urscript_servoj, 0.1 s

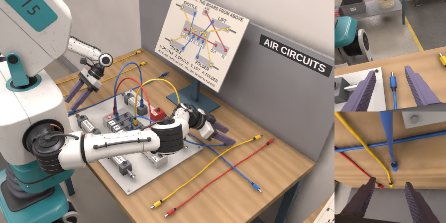R joints 93 29 -120 79 40 -57 -80, 714 -271 49, 72 -29 -63, 37 93 0, 61. L joints 92 50 -117 92 122 -106 37, 279 306 47, -78 1 -63, 2 100 0, 62. Torso joints 385. Base. Camera -70 -924 1000, 45 62 -64, 81 -59 0
servoj([1.6305, 0.5099, -2.1000, 1.3762, 0.6909, -0.9958, -1.3885]) # right
rq_move(133) # right
servoj([1.6043, 0.8750, -2.0361, 1.6034, 2.1327, -1.8424, 0.6507]) # left
rq_move(132) # left
set_torso([0.385])
set_base([0.000, 0.000, 0.0000])

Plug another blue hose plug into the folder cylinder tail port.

servoj([1.6447, 0.5371, -2.0995, 1.3831, 0.7357, -0.9373, -1.4654]) # right
rq_move(210) # right
servoj([1.6047, 0.8752, -2.0361, 1.6046, 2.1330, -1.8422, 0.6520]) # left
